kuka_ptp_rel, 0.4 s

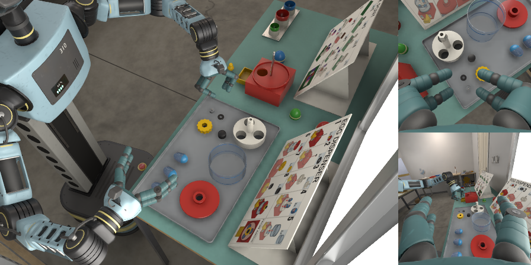R joints 39 45 -4 84 -54 83 -141, 532 -243 330, 21 98 -7, 97 -22 -13, 112, tips 19 -66 131, 19 66 131, -19 66 131, -19 -66 131. L joints 64 48 -58 98 77 -74 86, 572 161 143, 34 -37 -87, -73 -68 0, 37, tips 19 27 111, 19 -26 111, -19 -26 111, -19 27 112. Torso joints 653. Base. Camera 822 -546 1061, -24 50 -83, 94 34 -7

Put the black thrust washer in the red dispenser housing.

R: PTP_REL {A1 -0.03, A2 0.02, A3 0.02, A4 0.08, A5 0.01, A6 -0.03, A7 0.04}
L: PTP_REL {A1 1.35, A2 -6.78, A3 -3.07, A4 -10.50, A5 1.29, A6 -3.94, A7 -14.96}
L: GRIP(32.5)
L: SET_thumb({thumb_x 0.0, thumb_y -1.2, thumb_z 0.5})
L: SET_index({index_x 0.0, index_y 2.3, index_z -2.0})
L: SET_middle({middle_x 0.0, middle_y 2.5, middle_z -2.4})
L: SET_ring({ring_x 0.0, ring_y -1.3, ring_z -1.9})
